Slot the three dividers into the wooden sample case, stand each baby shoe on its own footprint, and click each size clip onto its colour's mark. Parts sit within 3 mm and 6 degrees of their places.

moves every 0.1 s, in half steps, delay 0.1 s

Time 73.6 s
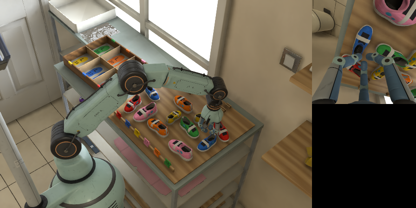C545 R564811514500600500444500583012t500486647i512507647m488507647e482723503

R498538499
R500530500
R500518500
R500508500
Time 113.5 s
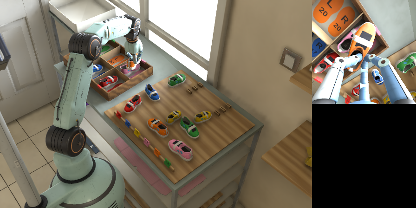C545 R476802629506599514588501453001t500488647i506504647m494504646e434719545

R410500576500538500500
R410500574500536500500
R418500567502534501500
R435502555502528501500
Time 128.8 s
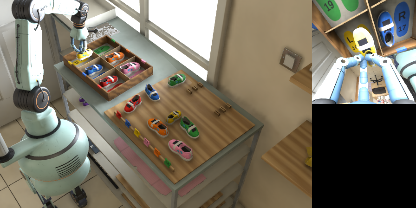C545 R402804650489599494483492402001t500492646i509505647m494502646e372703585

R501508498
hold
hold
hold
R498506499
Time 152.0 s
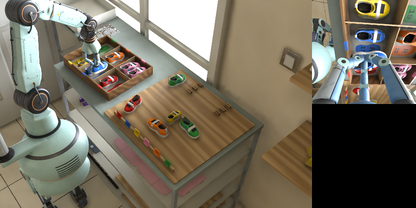C545 R424805624502600502596497529001t500493646i507503646m491506647e371697571

R499506502501502498500
R498514504500502496500
R499532502500502496500
R499550502
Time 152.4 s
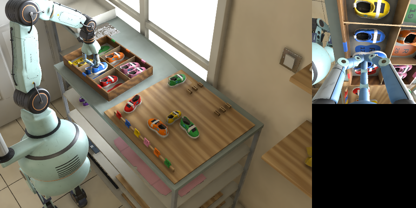C545 R424807625505600502596495528001t500493646i507503646m491506647e371697571

R500554500
R500544500t500508496i490495494m512493493
R498530499t500507496i492496495m510494494
R498518499
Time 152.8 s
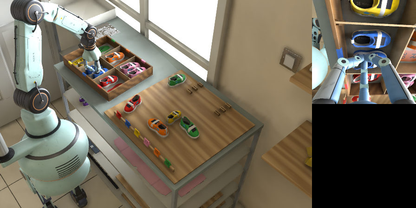C545 R424818625505600502596495527001t500493646i507503646m491506647e374699576

R500510500
Rt500507497
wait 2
R500498500
R502496501
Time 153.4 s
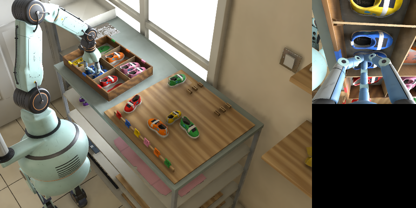C545 R424820625505600502596495527001t500493647i507503646m491505647e375700577

R501498503500502500500
R501500503
R502502501
R502504501
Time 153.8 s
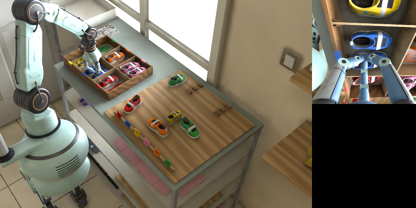C545 R424819625505600502596495526001t500493647i507503646m491506647e375700577

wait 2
Rt500508495i490495494m512493493
Rt500507496i492496495m510494494
Rt500508496i490495495m512493494
Rt500507496i492496495m510494494
hold
Rt500508496i490496494m512493493
Rt500507496i492496495m510494494
Rt500507497
Rt500503498i496498498m505497497
Rt500501500i499500500m501500500
Rt500498500i502501500m498501500
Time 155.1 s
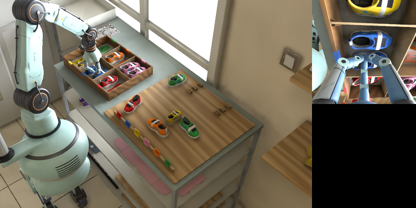C545 R424820625505600502596495527001t500493646i507503646m491506647e375700578

Rt500496500i504502500m497502500
R500502500t500496500m497502500
hold
Rt500498500
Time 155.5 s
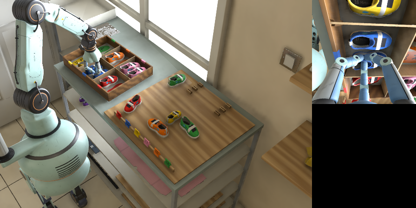C545 R424820625505600502596495527008t500489646i510504646m488507647e375700578

Rt500498500i501501500m500500499
R500494500i501501500m501499499
R500482500i501502500
R501466498
R501452498
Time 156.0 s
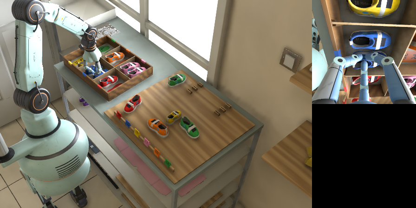C545 R424818625505600502596495527011t500487647i512506646m488507647e375699577

R507446495498496499500
R518446486497490501500
R536462471499480502500
R556484454499470502500
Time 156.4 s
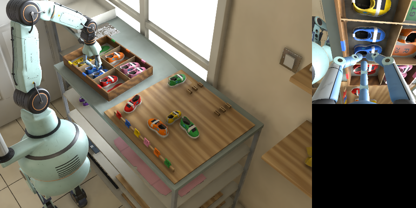C545 R426807624505600502595495530012t500487647i512507646m488507647e372697571

R573496437497460501500
R585500426497452501500
R591500422497448501500
R593502418496448500500
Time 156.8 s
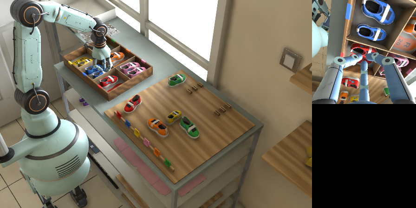C545 R441804611503600502583496556012t500487647i512507646m488507647e377696569

R594502417496448498500
R595500419498446499500
R595500419497446501500
R595502419497446501500
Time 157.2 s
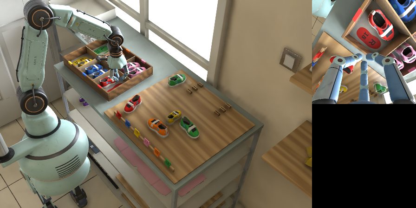C545 R461804593502600502554498584012t500487647i512507646m488507647e389698567

R587502427498452499500
R576502435498458499500
R556502449498468499500
R539502466498478499500
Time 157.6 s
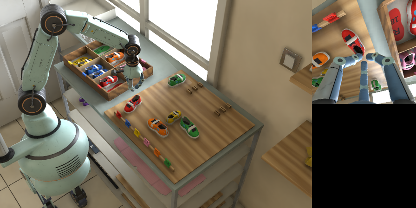C545 R480804576500600501521499598012t500487647i512507646m488507647e404702563

R523500480498486499500
R512500493
R506500496498498499500
hold
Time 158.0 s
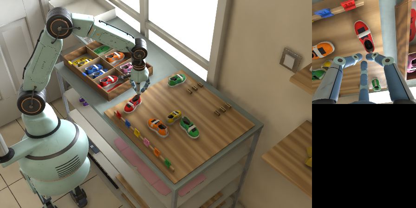C545 R486805571500600500509500600012t500487647i512507646m488507647e408703562

R500500500
hold
hold
hold
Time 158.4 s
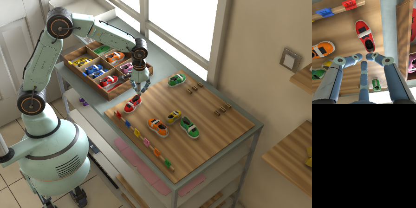C545 R486805571500600500509500600012t500487647i512507646m488507647e408704562

R493510496t500499500
R486520491
R486538491502500501500
R489552495
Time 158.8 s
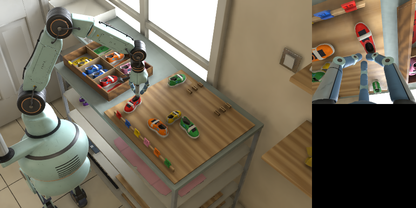C545 R484807570500600500509500600012t500486647i512507646m488507647e408703562

R495552497
R498540499
R500528500
R500518500
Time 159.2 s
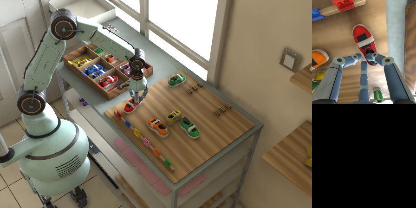C545 R483818569499600500509500600012t500486647i512507646m488507647e412706562

R500510500
hold
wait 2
Rt500505500i497498501m504497500
hold
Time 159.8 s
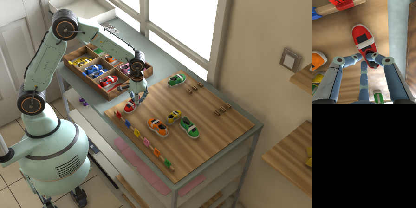C545 R483820569500600500509500600012t500486647i512507646m488507647e413706563

Rt500505500i496498500m504497500
Rt500505500i500500499m505497500
R500500500t500506499i500500499m506497499
Rt500503499i497498499m502499499
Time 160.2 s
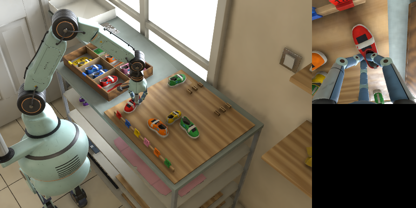C545 R483820569500600500509500600006t500490647i511507647m491504647e413706563

Rt500504497i492495496m506498496
Rt500507495i487492493m510495493
Rt500508495i487492493m511494493
Rt500506497i490493495m508496495
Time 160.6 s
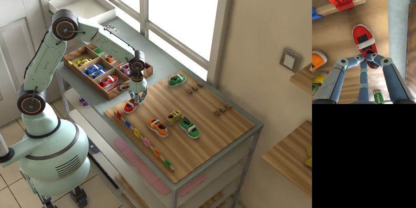C545 R483820569500600500509500600002t500492646i510506647m493503646e413706563

R500494500i490494495
R500482500
R500464500
R500446500
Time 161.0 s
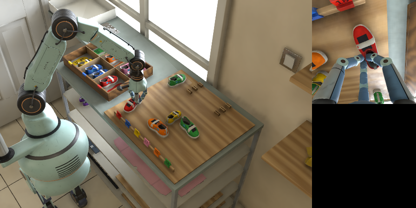C545 R483819569500600500509500600002t500492646i510506647m493503646e412706563

R500444500
R500454500
R500474500500500500500
R502488501
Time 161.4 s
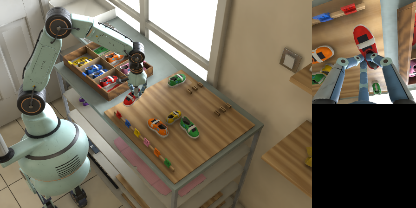C545 R483807569500600500509500600002t500492646i510506647m493503646e407703561

hold
hold
R496488505500512500500
R489478508499526502500
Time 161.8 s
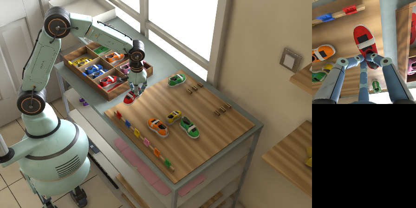C545 R483806569500600500509500600002t500492646i510506647m493503646e407702561

R481484515499544502500
R474494521499562502500
R469498527501580503500
R465500532500588504500t500508496i488493493m510496494
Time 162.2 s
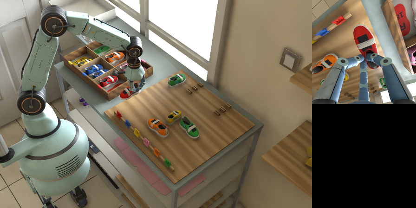C545 R479802572500600500540500592002t500492646i510506647m493503646e403701562

R465500532500592504500t500509495i487492492m511495493
R462500533498594504500i486492492
R463500531498594504500
R463500531501594503500
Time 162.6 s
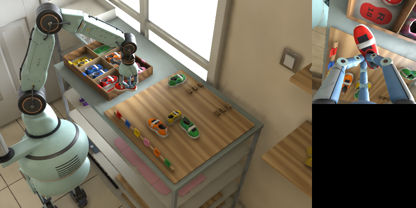C545 R471802580498600501589501545001t500492646i510506647m494502646e397699564

R463500531501594503500
R462498533499594502500
R465500532499594502500
R463500531499594502500
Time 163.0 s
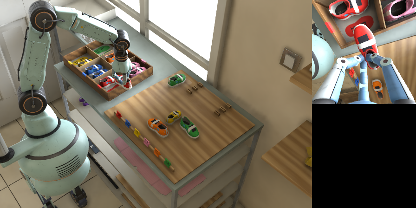C545 R463802587498600503597503476001t500492646i509506647m493502646e391698565

R462500533499594502500
R462500533499594502500
R465498532499594502500
R463498531499592502500
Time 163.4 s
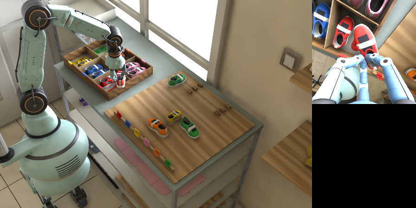C545 R455803594499600503558503418001t500492646i509506647m493502646e385697566

R467500526499580502500
R473502523500566500500
R481508515500550500500
R488512510502532501500
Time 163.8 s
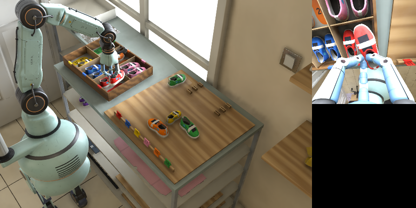C545 R448803600501600503501503400001t500492646i509506647m493502646e380696566

R495510506502518501500t500507496i489493493m510496494
R496506503500508500500t500506497i491494495m508497496
hold
hold
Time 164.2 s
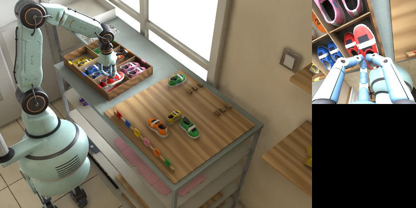C545 R446805601501600503484503401001t500492646i509506647m493502646e380696567

hold
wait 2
R500506500500498500500
R499516497
R499534497500498500500
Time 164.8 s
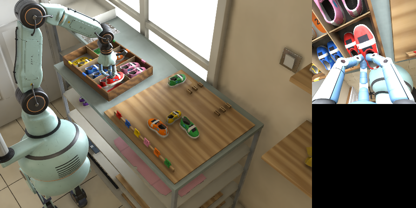C545 R446805601501600503485503401002t500492646i510506647m493502646e380696567

R500550500
R500552500
R500546500t500507496i489493494m509496495
R500530500t500508496i488492493m510495494
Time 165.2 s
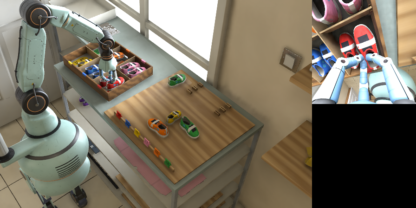C545 R446815601501600503486503401002t500492646i510506647m493502646e384698570

R498518499t500506497i491494495m508497496
R498508499
R500504500
hold
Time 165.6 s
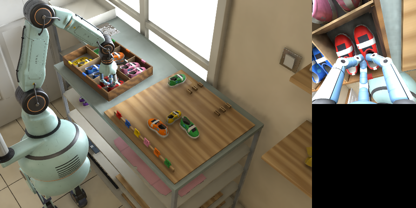C545 R446820601501600503486503401002t500492646i510506647m493502646e386699572

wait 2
Rt500503499i495497498m504498498
Rt500501500i499500500m501500500
Rt500498500i502501500m498501500
Rt500496500i504502500m496502500
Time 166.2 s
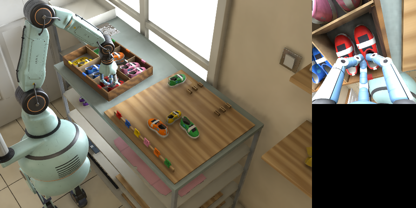C545 R446820601501600503486503401003t500491647i510506647m493502646e387699572

Rt500496499
hold
Ri499500500m498502500
Rt500499500i499499499m499502500
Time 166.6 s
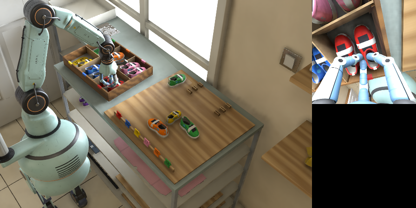C545 R446820601501600503486503401011t500487646i514508647m489504646e387699572

R500494500m499502500
R501482498
R501466498
R500452500
R505446494500496500500m500501500
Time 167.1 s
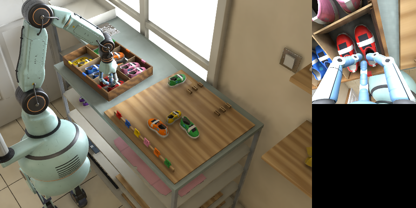C545 R446816601501600503486503401011t500487646i512507646m488506646e385698571

R516450481500490500500
R532468462499480502500
R549486441498468499500
R563498422498458499500
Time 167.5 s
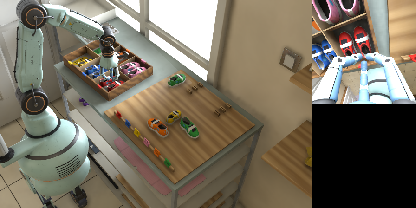C545 R450806596501600503494503400012t500486646i512507646m488507646e382696566

R574500407498452499500
R579502401498448499500
R581502397498446499500
R581502397497446496500
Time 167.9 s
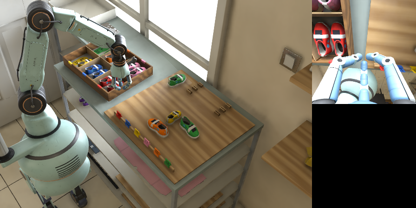C545 R465805577500600503529503404012t500486646i512507646m488507646e392697562

R582500395497444496500
R581500397498444499500
R583502398498446499500
R583502398497446496500
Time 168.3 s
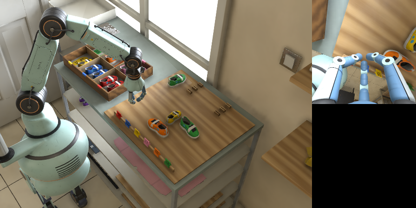C545 R480805557500600502561502421012t500486646i512507646m488507646e407701555

R580500399497446496500
R574500407496450498500
R566502419498456499500
R550502438498468499500
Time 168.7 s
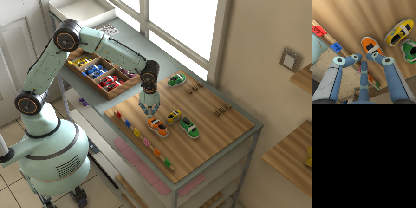C545 R500805532500600501589501455012t500486646i512507646m488507646e421708544

R534500457498478499500
R520500477499486497500
R510500489499492497500
R504500495
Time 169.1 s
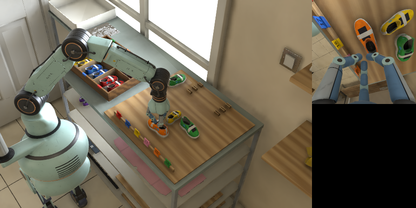C545 R507805522499600500596501472012t500486646i512507646m488507646e428713538

hold
hold
hold
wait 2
R496508507t500499500m499500500
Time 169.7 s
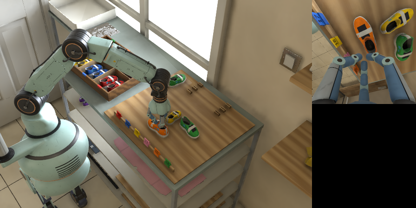C545 R508805521500600500597500474012t500486646i512507646m488507646e428713538

R494520513
R496532513500502500500
R497542510
R497544505
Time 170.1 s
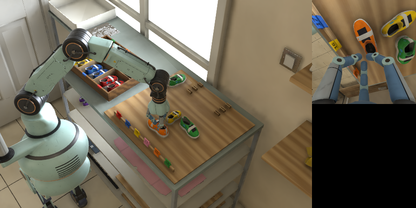C545 R508809523500600500596500474013t500486646i512507646m488507646e429714539

R499538502
R500528500
R500518500
R500510500
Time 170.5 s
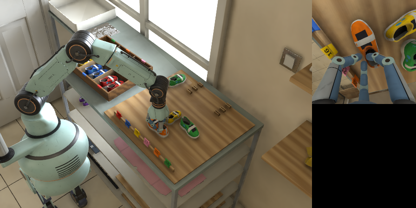C545 R507818524500600500596500473013t500486646i512507646m487507646e431716539

hold
hold
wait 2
Rt500504500i496498500m504498500
hold
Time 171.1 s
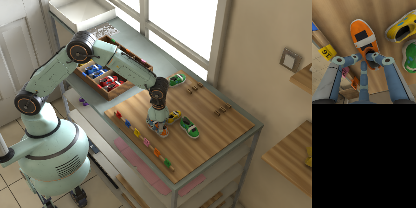C545 R507819524500600500596500473013t500486646i512507646m488507646e432716539

Rt500504500i496498500m504498500
Rt500504500i501500500m505497500
Rt500505500
Rt500505500i500500499m506497499
